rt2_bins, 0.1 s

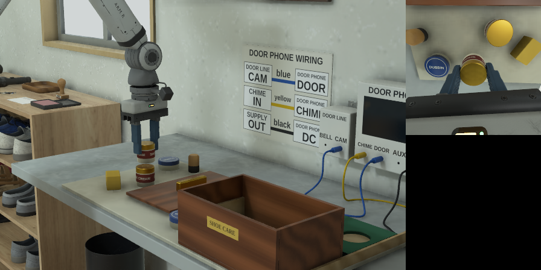R 534 148 83, 0 0 -100, -90 -43 0, 43. Base. Camera 138 -1320 479, 34 91 -24, 94 -35 0

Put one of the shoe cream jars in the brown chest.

0 131 113 138 128 128 124 178 128 128 128
